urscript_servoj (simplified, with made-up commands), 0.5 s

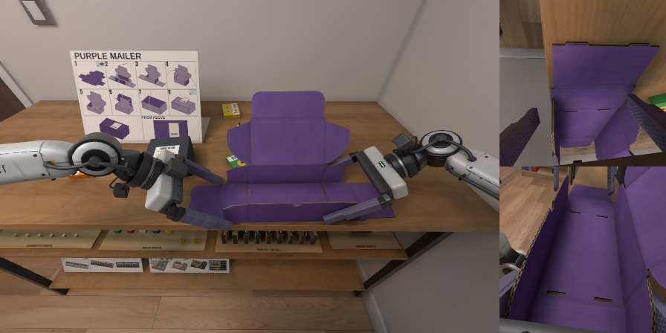R joints 64 52 -68 82 -52 73 -80, 485 -144 20, -11 81 -57, 99 13 0, 126. L joints 95 66 -106 122 -77 36 -23, 433 107 35, 23 -67 -70, 94 33 0, 128. Torso joints 283. Base. Head 6 43. Camera 152 8 417, 73 7 -68, 10 -99 0
right: servoj([1.1128, 0.9108, -1.1914, 1.4374, -0.9074, 1.2707, -1.3911])
right: rq_move(5)
left: servoj([1.6659, 1.1447, -1.8575, 2.1369, -1.3505, 0.6285, -0.4094])
left: rq_move(1)
set_torso([0.283])
set_base([0.000, 0.000, 0.0000])
set_head([0.1006, 0.7490])

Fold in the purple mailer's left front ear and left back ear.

right: servoj([1.1123, 0.9093, -1.1922, 1.4358, -0.9097, 1.2685, -1.3915])
right: rq_move(9)
left: servoj([1.6316, 1.0748, -1.8435, 2.0386, -1.3263, 0.6266, -0.4474])
set_base([0.000, 0.000, -0.0003])
